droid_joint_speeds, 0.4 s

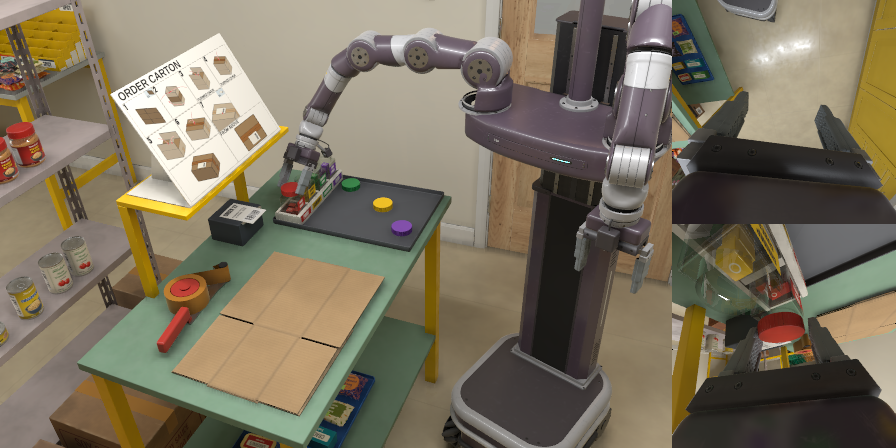R joints 74 84 -1 63 -119 -43 54, 337 -658 114, 61 4 -79, -4 100 2, 65. L joints 19 14 33 99 0 34 -19, 399 302 304, 0 0 -100, 0 100 0, 94. Torso joints 874. Base. Camera 1380 639 1080, -57 -61 -56, -69 72 -8

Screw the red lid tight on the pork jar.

[0.01, 0.38, -0.23, -0.59, -0.55, -0.56, 0.14, 0.45, 0.00, 0.00, 0.00, 0.00, 0.00, 0.00, 0.00, 0.00, 0.000, 0.000, 0.000, 0.000]
